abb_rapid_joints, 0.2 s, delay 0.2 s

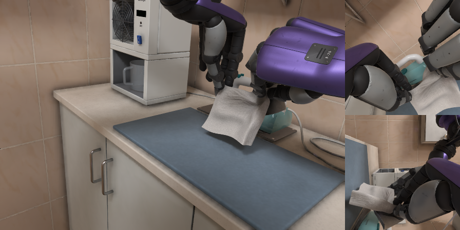R joints -65 98 68 123 33 -11 5, 820 -437 1031, 86 -4 -50, 25 90 36, 0, tips 26 70 219, 37 93 221, 7 90 220, -22 88 213, -48 91 191. L joints 105 -11 -89 55 -109 49 -146, 912 -341 1022, 18 -16 -97, -73 64 -24, 0, tips 26 -69 217, 37 -93 221, 7 -88 218, -22 -88 212, -48 -91 191. Torso joints 337. Camera 169 -255 1204, 93 5 -37, 8 -99 7
T_ROB_R: MoveAbsJ [-64.9,97.6,67.8,123.4,32.6,-10.6,4.9], vmax, fine, tool0;
T_ROB_R: g_MoveTo 0.0;
T_ROB_R: Set_thumb [26.2,69.6,218.6];
T_ROB_R: Set_index [37.5,92.8,221.2];
T_ROB_R: Set_middle [7.4,89.8,219.8];
T_ROB_R: Set_ring [-21.6,88.2,212.9];
T_ROB_R: Set_little [-48.5,91.5,191.5];
T_ROB_L: MoveAbsJ [105.2,-10.5,-89.2,55.1,-108.8,48.7,-146.4], vmax, fine, tool0;
T_ROB_L: g_MoveTo 0.0;
T_ROB_L: Set_thumb [26.0,-68.7,217.2];
T_ROB_L: Set_index [36.8,-92.6,220.7];
T_ROB_L: Set_middle [6.9,-87.7,217.9];
T_ROB_L: Set_ring [-21.8,-87.9,212.4];
T_ROB_L: Set_little [-48.1,-91.2,191.3];
Set_torso [336.7];

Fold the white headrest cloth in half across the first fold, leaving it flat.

T_ROB_R: MoveAbsJ [-65.8,98.2,67.0,121.2,25.1,-8.5,10.5], vmax, fine, tool0;
T_ROB_R: Set_thumb [29.2,98.5,208.1];
T_ROB_R: Set_index [35.3,73.8,214.0];
T_ROB_R: Set_middle [7.9,82.1,216.2];
T_ROB_L: MoveAbsJ [104.2,-12.4,-89.1,51.2,-108.5,47.1,-148.4], vmax, fine, tool0;
T_ROB_L: Set_thumb [28.9,-93.1,208.5];
T_ROB_L: Set_index [35.2,-75.6,214.2];
T_ROB_L: Set_middle [7.8,-83.8,216.3];
T_ROB_L: Set_ring [-21.8,-87.8,212.4];
T_ROB_L: Set_little [-48.1,-91.1,191.3];
Set_torso [340.3];
